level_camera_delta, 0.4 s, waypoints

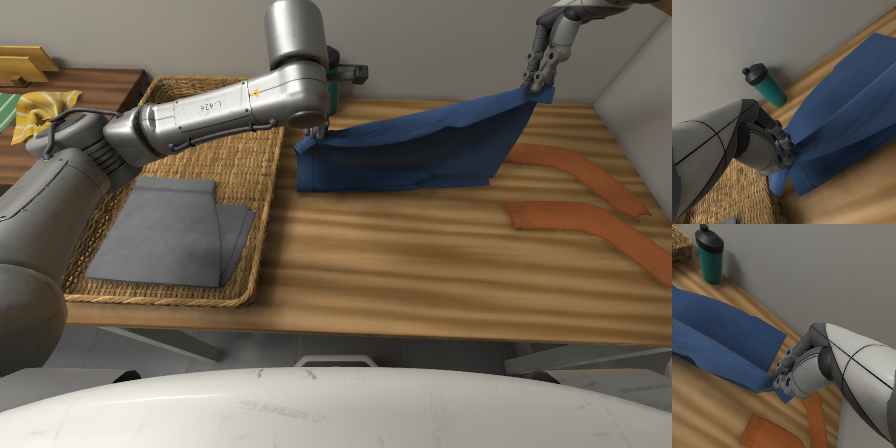R 343 298 472, 0 97 -22, 1 22 97, 0, tips 17 40 135, 26 54 136, 10 56 136, -11 52 132. L -33 409 478, 1 99 -11, 0 -11 -99, 0, tips 17 -42 134, 26 -58 136, 6 -58 136, -11 -51 131. Base. Head 0 58. Camera 1346, 0 85 53, 100 0 0

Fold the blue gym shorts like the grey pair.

R501487479501500500500t506544476i493475487m496487492r500500500 L500493495500500500500t505462478i494526487m499514492r500500500 B500500500
